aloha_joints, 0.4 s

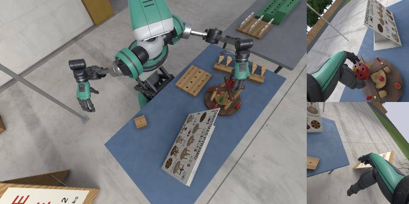R joints -52 30 130 137 -87 110 -155, 111 -508 1075, 0 0 -100, 67 -74 0, 96, tips 15 -12 123, 21 106 124, 4 106 125, -13 107 122, -28 104 102. L joints 81 39 -44 89 74 -84 -5, 607 146 992, 0 0 -100, -71 70 -1, 67, tips 14 -5 125, 24 -88 126, 6 -88 126, -10 -41 62, -22 -40 56. Torso joints 180. Base. Camera 686 -471 1744, -41 24 -88, 70 70 -13
[1.414, 0.676, -0.767, 1.562, 1.294, -1.464, -0.086, 0.70, 0.014, -0.005, 0.125, 0.024, -0.088, 0.126, 0.006, -0.088, 0.126, -0.010, -0.041, 0.062, -0.022, -0.040, 0.056, -0.910, 0.525, 2.271, 2.387, -1.511, 1.919, -2.713, 1.00, 0.015, -0.012, 0.123, 0.021, 0.106, 0.124, 0.004, 0.106, 0.125, -0.013, 0.107, 0.122, -0.028, 0.104, 0.102, 0.180, 0.000, 0.000, 0.000]

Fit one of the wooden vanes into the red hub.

[1.461, 0.658, -0.757, 1.537, 1.306, -1.505, -0.082, 0.70, 0.015, -0.006, 0.125, 0.024, -0.088, 0.125, 0.006, -0.088, 0.126, -0.010, -0.041, 0.064, -0.022, -0.040, 0.058, -0.910, 0.525, 2.271, 2.387, -1.511, 1.919, -2.712, 1.00, 0.015, -0.012, 0.123, 0.021, 0.106, 0.124, 0.004, 0.106, 0.125, -0.013, 0.107, 0.122, -0.028, 0.104, 0.102, 0.180, 0.000, 0.000, 0.000]
